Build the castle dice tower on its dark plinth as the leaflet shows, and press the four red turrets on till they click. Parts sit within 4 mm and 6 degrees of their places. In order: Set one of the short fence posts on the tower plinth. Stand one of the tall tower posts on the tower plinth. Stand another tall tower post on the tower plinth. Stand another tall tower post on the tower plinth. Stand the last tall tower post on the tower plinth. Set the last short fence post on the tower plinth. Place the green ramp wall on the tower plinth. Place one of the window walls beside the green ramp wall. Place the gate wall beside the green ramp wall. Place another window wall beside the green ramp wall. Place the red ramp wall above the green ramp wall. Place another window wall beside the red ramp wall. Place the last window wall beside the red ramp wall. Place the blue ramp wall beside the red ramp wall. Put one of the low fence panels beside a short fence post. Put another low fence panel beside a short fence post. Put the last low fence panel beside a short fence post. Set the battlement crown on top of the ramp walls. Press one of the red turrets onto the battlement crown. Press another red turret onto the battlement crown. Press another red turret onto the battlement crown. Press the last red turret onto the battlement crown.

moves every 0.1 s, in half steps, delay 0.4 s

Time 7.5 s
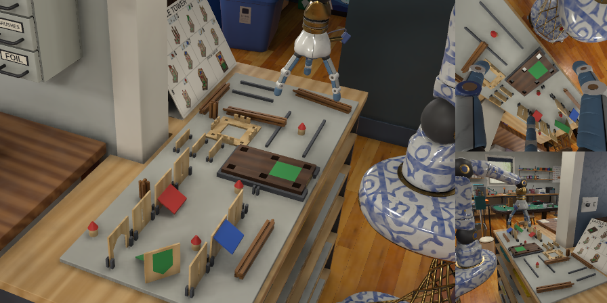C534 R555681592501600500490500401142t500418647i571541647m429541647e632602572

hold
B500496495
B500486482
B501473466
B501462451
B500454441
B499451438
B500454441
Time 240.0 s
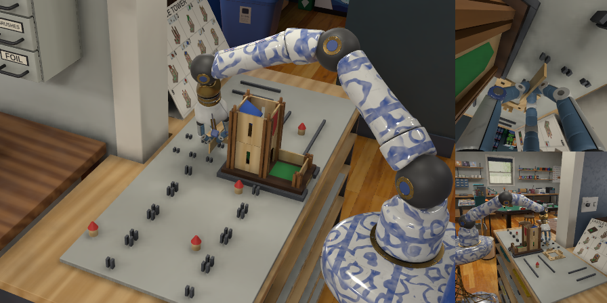C534 R500730605513596526408502538000t500490646i505504645m495504646e565642564

R500472500
R500444500
R503414499
R503396499
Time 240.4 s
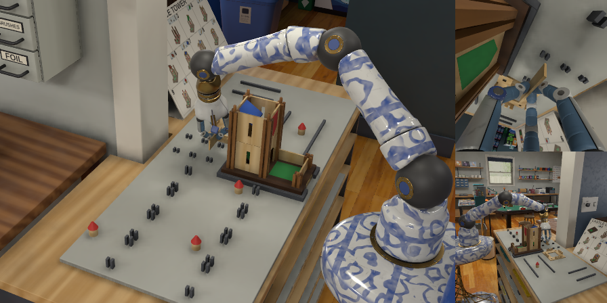C534 R500728605513596526408502538000t500490646i505504645m495504646e565642564

R501388498
R501390498e504480484
R501408498
R502432501
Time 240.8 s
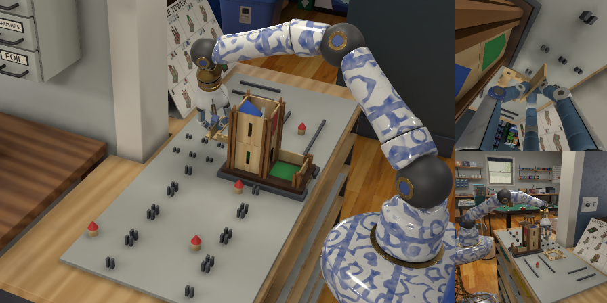C534 R500718605513596526408502538000t500490646i505504645m495504646e566638562

R500464500
hold
hold
hold
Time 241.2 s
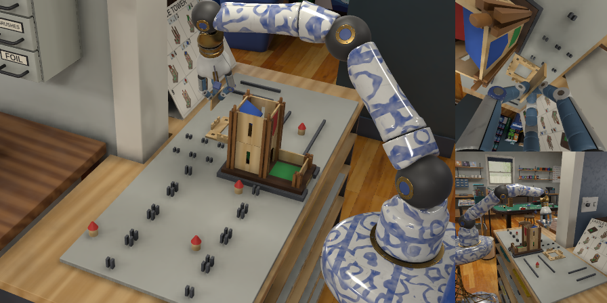C534 R500695605512596526408502538000t500490646i505504645m495504646e567633558

R500500500
hold
B500503500
B499512501
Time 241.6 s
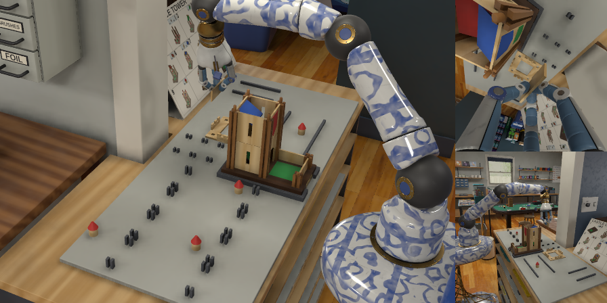C534 R500691605513596526408502538000t500490646i505504645m495504646e567632557

B499525502
B499536504
B498543504
B498546504
B498544504
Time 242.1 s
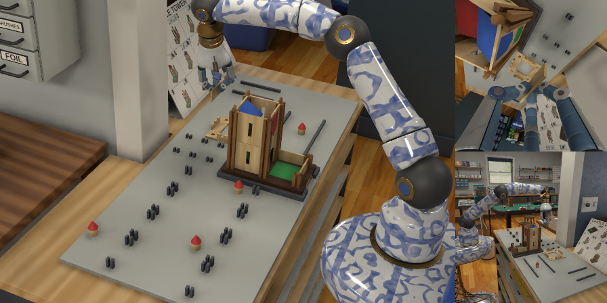C534 R499691604513596526408502538000t500490646i505504645m495504646e566632555

B498538504
B498528503
B499515501
hold
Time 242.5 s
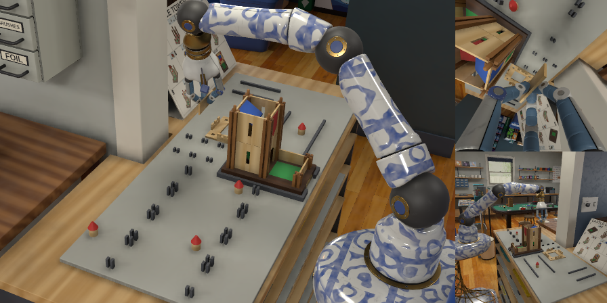C534 R492691586512596526407502537000t500490646i505504645m495504646e559632539

hold
hold
hold
hold
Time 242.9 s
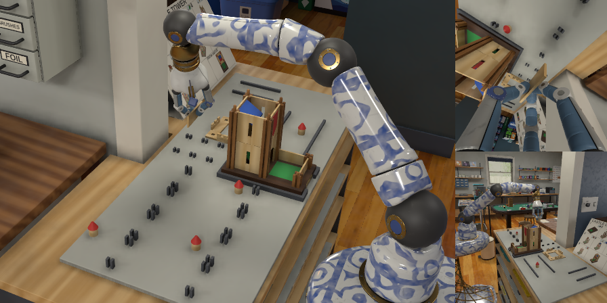C534 R486691573512596526407502536000t500490646i505504645m495504646e554632527

hold
R518476498498484499500
R540454495494466500500
R574446495492444499500
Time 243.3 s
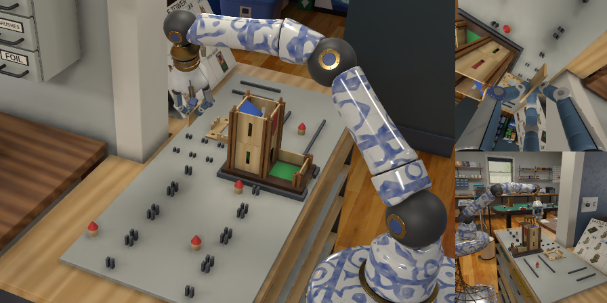C534 R486691574512596526407502536000t500490646i505504645m495504646e554632527

R594456493490424499500
R603466492490414499500e630444481
R601476491494410500500e627458477
R599484491497410501500e623468472
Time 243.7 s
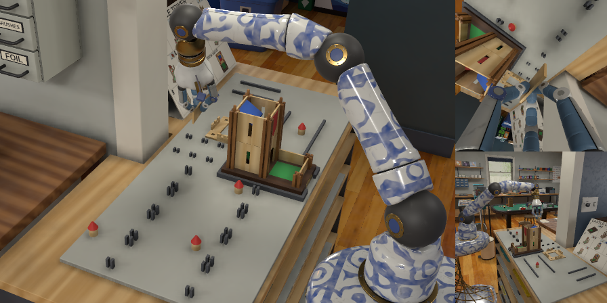C534 R490687573509596526403503525000t500490646i505504645m495504646e560628527

R601490491500410500500e619480470
R607498492502412501500e624494474
R609506492503416503500e629512483
R592516492505434504500e613524494
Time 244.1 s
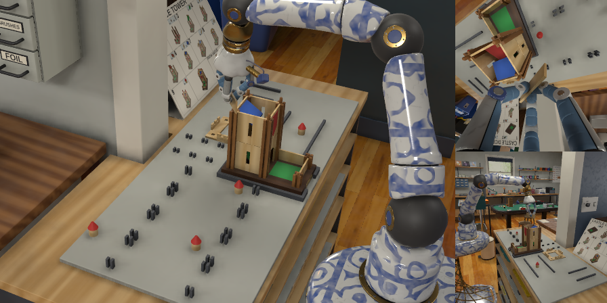C534 R510679572495598521406502467000t500490646i505504645m495504646e586616522

R567524496503456503500
R534520499502478501500
R511508500500492500500
hold
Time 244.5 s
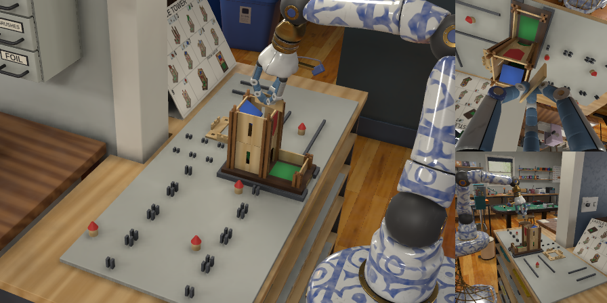C534 R531679569481597516444502417000t500490646i505504645m495504646e612614516

R500500500
hold
hold
hold
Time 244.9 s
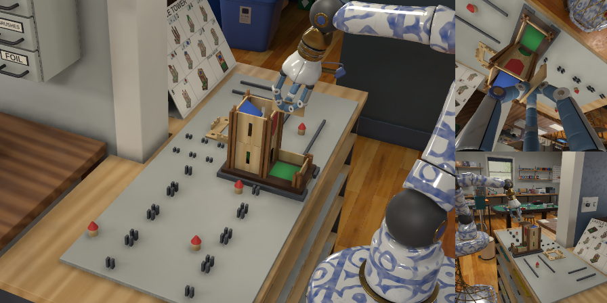C534 R540682568476596513462504407000t500490646i505504645m495504646e624618517

R497506497499502497500
R498514495497502497500
R498518495
R501520498
R500522500
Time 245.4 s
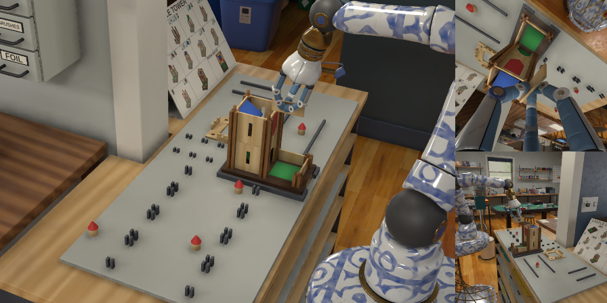C534 R540682568476596513462503407000t500490646i505504645m495504646e624618517

R498520499
R500514500
hold
hold
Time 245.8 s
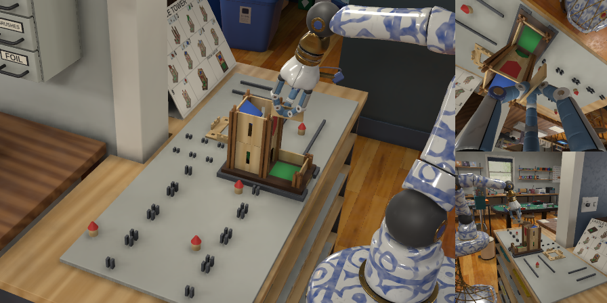C534 R540686568478597512461503408000t500490646i505504645m495504646e623618517

hold
hold
hold
R498500499
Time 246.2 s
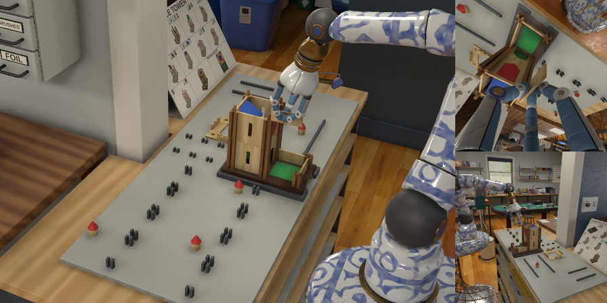C534 R540689568477597512461502408000t500490646i505504645m495504646e623618518

R498506499
R498512499
R500514500
R500514500
R500514500500498500500
R499512502
R499508502500500500500
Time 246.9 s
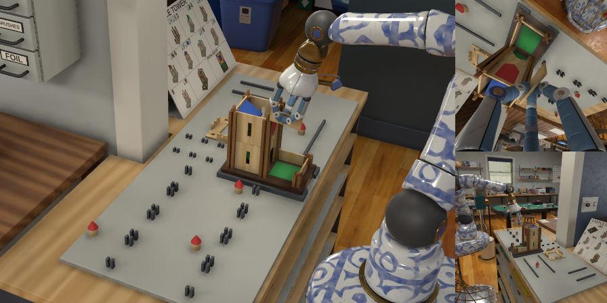C534 R540690567477597512461502408000t500490646i505504645m495504646e623618518

hold
hold
hold
R500494500
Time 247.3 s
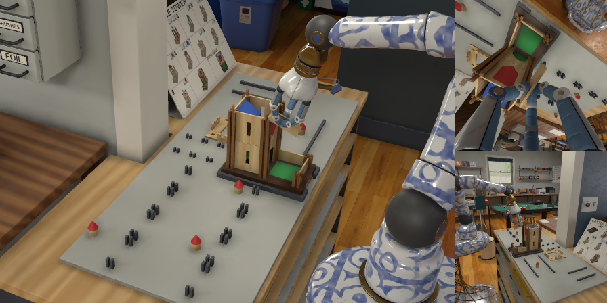C534 R540692568477597512462503407000t500490646i505504645m496504645e623619519

R500486500
R500482500
R498482499
R498488499
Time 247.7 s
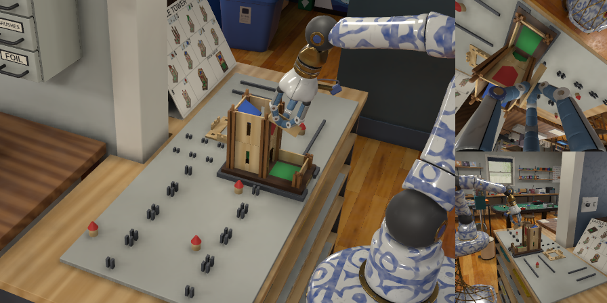C534 R540692568477596512462503408000t500490646i505504645m496504645e623619519

hold
hold
hold
hold
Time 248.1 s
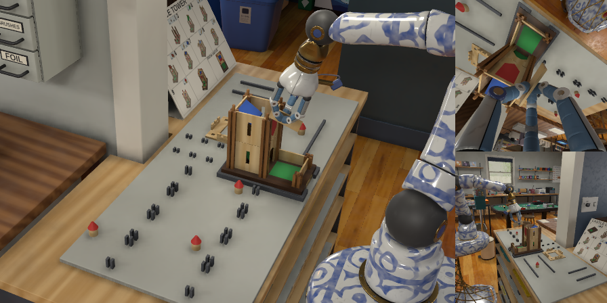C534 R539689568477597512462503408000t500490646i505504645m496504645e623618518

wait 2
R500488500
R500476500
R501470498
R501472498
R500470500
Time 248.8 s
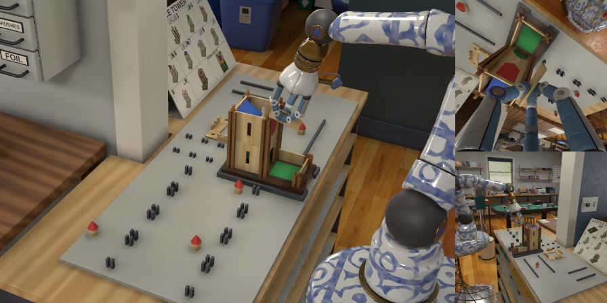C534 R539689568477597512462503408000t500490646i505504645m496504645e623618518

R500474500
R500484500
R500494500
hold
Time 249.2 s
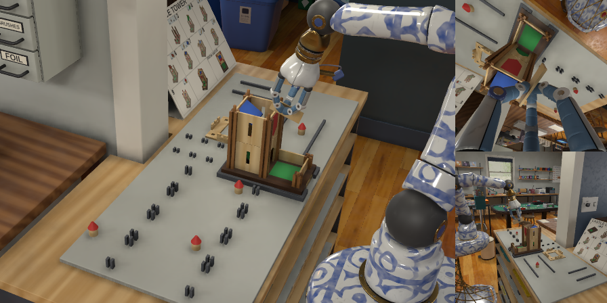C534 R539683567477597512462503408000t500490646i505504645m496504645e623618517

hold
R475498480496516501500
R450502463490534499500
R435530451482556496500
R436562454478574496500
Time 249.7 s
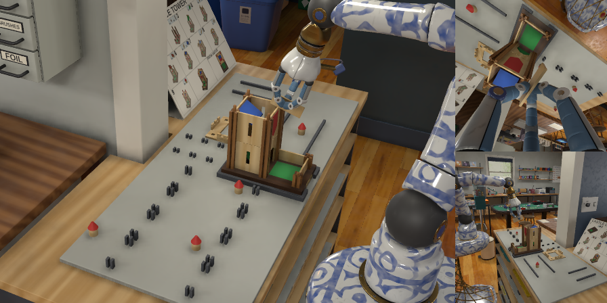C534 R540680568477597512462503408000t500490646i505504645m496504645e622617516

R449582465478586496500
R464590475480590495500
R476596483483592494500
R483600490484592492500e443520539
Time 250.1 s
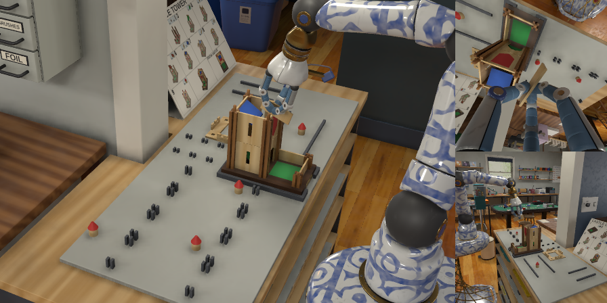C534 R531682561481598510442497419000t500490646i505504645m496504645e613613514

R487606493486590491500e446530549
R492610497489584490500
R494596498493566491500
R496574499498544495500
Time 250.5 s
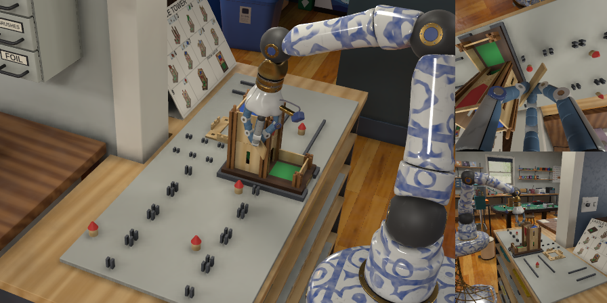C534 R523701555491599505405493471000t500490646i505504645m496504645e596611515

R500542500501522498500
R501514498500508500500
hold
hold
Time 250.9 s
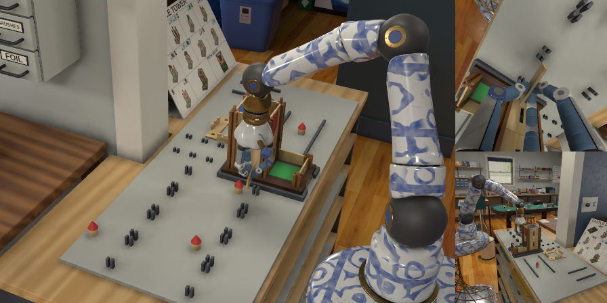C534 R521723554500600499404501529000t500490646i505504645m496504645e585618525

hold
hold
hold
R506504502
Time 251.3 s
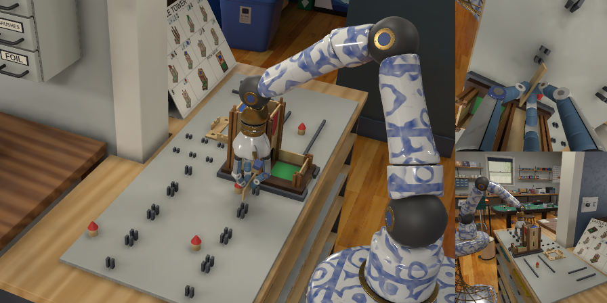C534 R521729553501600498408502539000t500490646i505504645m496504645e582620527

R509506503
R508506503
hold
hold
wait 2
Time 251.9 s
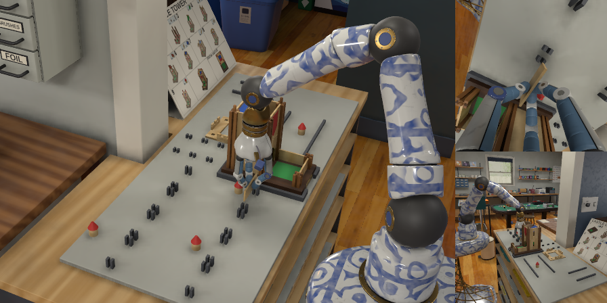C534 R523729554501600498408501539000t500490646i505504645m496504645e583620527

R500502500498500499500
R501506498
R500512500
R500514500
R500514500
R502512501
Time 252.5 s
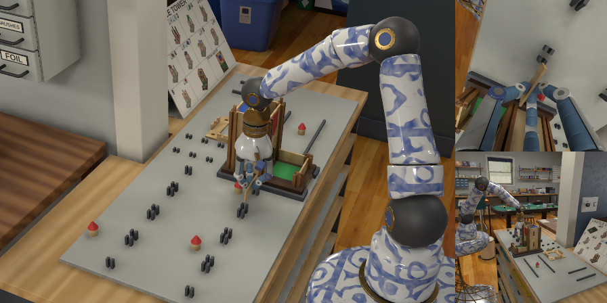C534 R523730554501600498408502539000t500490646i505504645m496504645e583620528

R502512501
R500510500
hold
hold
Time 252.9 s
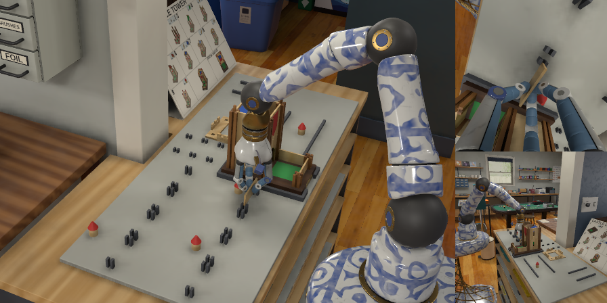C534 R523733554501600497408502539000t500490646i505504645m496504645e582621529

hold
R500510500
R500520500
R500520500
R500512500
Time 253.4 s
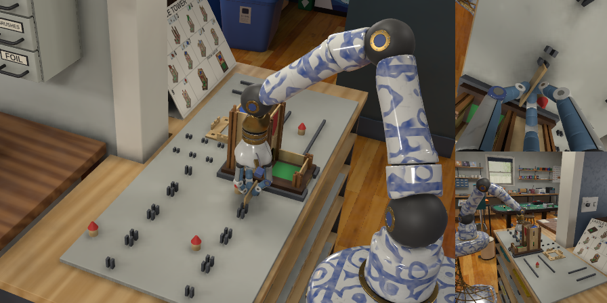C534 R523735554501600498408502539000t500490646i505504645m496504645e581622530

R500506500
hold
hold
Rt500512494i487492491m514491491
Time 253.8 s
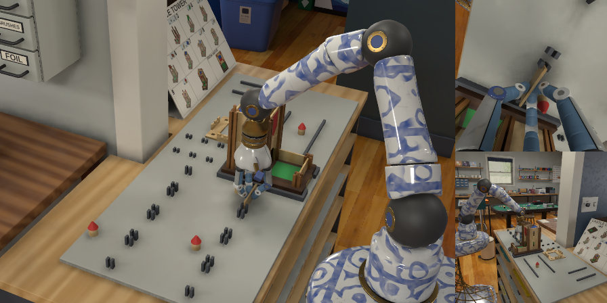C534 R523738554501600497408502539000t500490646i505504645m496504645e580624531

R500504500t500500501i499500500m501500500
Rt500499500i501500500m499500500
Rt500499500i501500500m499500500
Rt500499499i501500499m499500499
Rt500498499i502501499m498501499
Rt500497499i503501500m498501499
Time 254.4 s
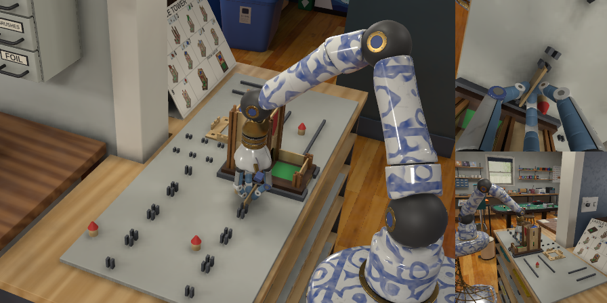C534 R523738554501600498408502539001t500489647i506505645m495504646e580624531

Rt500497499i502501500
Rt500498500i502501500m496502500
R500494500t500498501i504502501m494503501
R500474500500506500500t500495501i508504501m491504501
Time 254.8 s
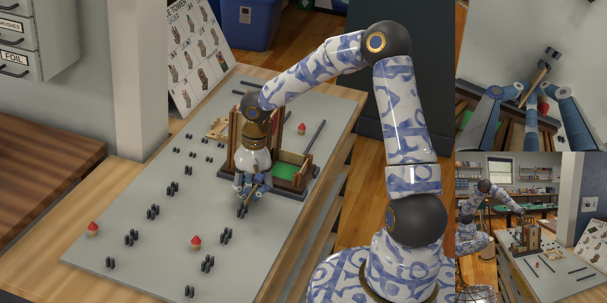C534 R523738554501600497408502539006t500487647i508506645m493506646e580624531

R500454500504516499500
R500458500511538498500e494470462
R499474497518562496500i503501501e478470454
R498484495524574498500e466472447
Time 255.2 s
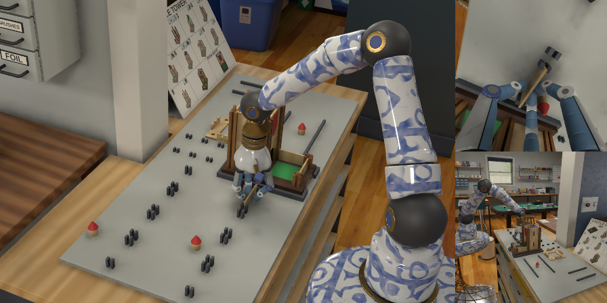C534 R523738554501600497408502539012t500483646i511507645m489507646e580624531

R496486492528576499500e464474445
R499484491528576504500
R499488491528574506500
R498494493523562508500
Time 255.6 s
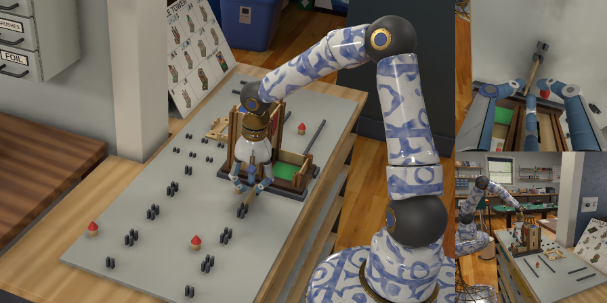C534 R523730554503600505422500562025t500479647i517510646m482510646e579618523

R498500495519544507500
R499502497511524504500
hold
R500500500500502500500
